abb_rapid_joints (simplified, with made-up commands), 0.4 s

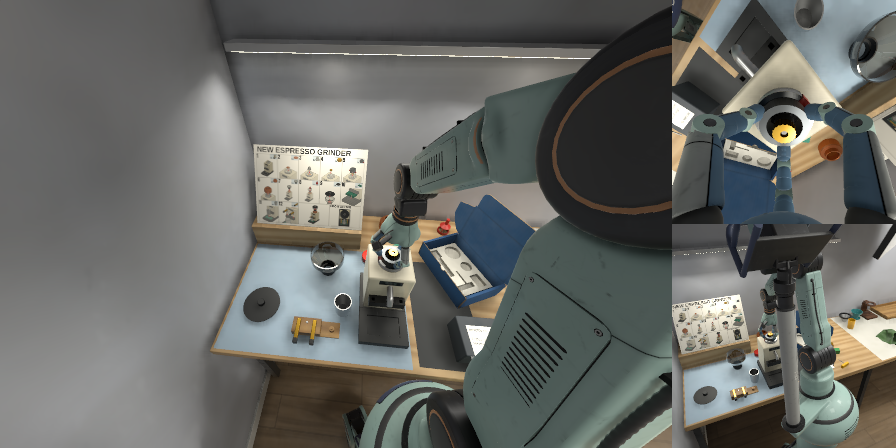R joints 12 5 124 2 44 -8, 357 -74 1043, 1 0 -100, 100 -9 1, 52, tips 0 -33 147, 30 17 146, -31 17 146. Torso joints 304. Base. Camera 47 187 1557, 66 -20 -72, -29 -96 0
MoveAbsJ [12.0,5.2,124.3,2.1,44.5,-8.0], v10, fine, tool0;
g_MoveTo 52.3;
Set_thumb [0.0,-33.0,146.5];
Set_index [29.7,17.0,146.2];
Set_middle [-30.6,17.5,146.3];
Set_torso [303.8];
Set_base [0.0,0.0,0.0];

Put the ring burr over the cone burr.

MoveAbsJ [11.9,5.2,124.3,2.0,44.4,-8.0], v10, fine, tool0;
g_MoveTo 62.9;
Set_thumb [0.0,-39.8,146.9];
Set_index [35.1,20.6,146.4];
Set_middle [-36.3,20.9,146.7];
Set_base [-0.2,0.0,0.0];
